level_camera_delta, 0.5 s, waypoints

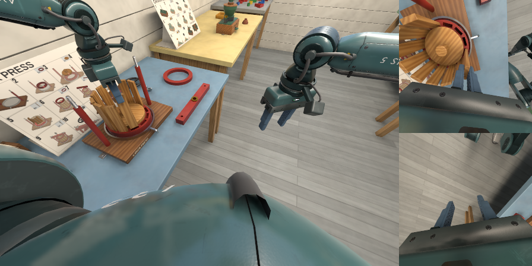R 219 321 299, -1 100 0, -97 0 -26, 54. L -260 293 386, 0 100 0, 57 0 -82, 9. Base. Head 14 51. Camera 1220, 0 77 63, 100 0 0

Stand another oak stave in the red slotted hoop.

R500500500 L498513501500500500491 B500500500 E500500
